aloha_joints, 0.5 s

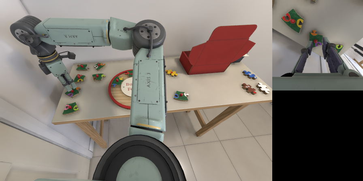R joints 8 110 -84 101 -69 92 139, 568 349 71, 0 -1 -100, -70 -72 1, 30. Torso joints 568. Camera 231 5 471, 62 4 -78, 6 -100 0
[0.135, 1.925, -1.468, 1.763, -1.201, 1.606, 2.420, 0.25, 0.568]

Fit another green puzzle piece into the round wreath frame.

[0.114, 1.912, -1.488, 1.756, -1.225, 1.586, 2.409, 0.25, 0.568]
